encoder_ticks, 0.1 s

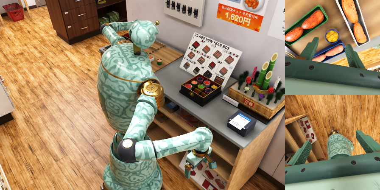R joints 105 135 -92 128 -130 114 -155, 165 -548 159, 1 0 -100, -94 -34 -1, 110. L joints 89 103 -90 89 122 -95 -7, 304 648 117, 0 -1 -100, -36 -93 1, 66. Torso joints 290. Base. Camera -238 -1050 1112, 24 73 -65, 94 -34 -4
3245,3580,998,3501,571,3350,290,110,3055,3220,1021,3060,3435,963,1973,66,290,0,0,2048

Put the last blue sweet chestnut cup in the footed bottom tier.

3245,3580,998,3501,571,3350,290,110,3052,3220,1011,3062,3426,984,1965,67,290,0,0,2048
